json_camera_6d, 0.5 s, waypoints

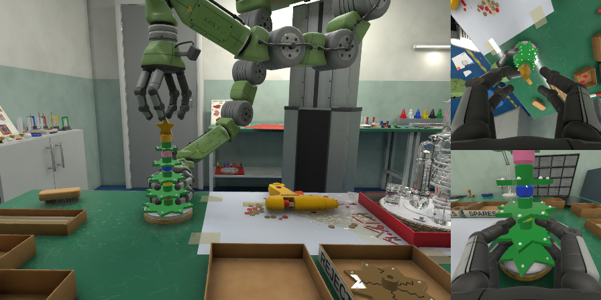R -134 103 647, 4 24 -97, -100 0 -4, 30, tips 18 -23 146, 18 23 146, -18 23 147, -18 -23 147. L -133 -81 608, -1 98 18, -51 15 -85, 44, tips 19 30 147, 18 -30 147, -18 -29 146, -18 30 146. Base. Camera 270, 1 -98 -18
{"right": {"position": [-0.134, 0.103, 0.647], "rotation": [0.009, -0.971, -0.241, -0.999, 0.000, -0.039], "gripper": 0.030, "thumb": [0.018, -0.023, 0.146], "index": [0.018, 0.023, 0.146], "middle": [-0.018, 0.023, 0.147], "ring": [-0.018, -0.023, 0.147]}, "left": {"position": [-0.133, -0.081, 0.608], "rotation": [0.859, 0.099, -0.502, -0.512, 0.146, -0.847], "gripper": 0.044, "thumb": [0.019, 0.030, 0.147], "index": [0.018, -0.030, 0.147], "middle": [-0.018, -0.029, 0.146], "ring": [-0.018, 0.030, 0.146]}, "base": [0.000, 0.000, 0.000]}

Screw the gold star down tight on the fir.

{"right": {"position": [-0.132, 0.111, 0.651], "rotation": [0.005, -0.969, -0.249, -0.999, 0.005, -0.041], "gripper": 0.030, "thumb": [0.018, -0.023, 0.147], "index": [0.018, 0.023, 0.146], "middle": [-0.018, 0.021, 0.147], "ring": [-0.018, -0.023, 0.147]}, "left": {"position": [-0.134, -0.064, 0.611], "rotation": [1.000, 0.010, -0.028, -0.030, 0.174, -0.984], "gripper": 0.023, "thumb": [0.019, 0.021, 0.146], "index": [0.018, -0.020, 0.146], "middle": [-0.018, -0.021, 0.146], "ring": [-0.018, 0.021, 0.147]}, "base": [0.000, 0.000, 0.000]}
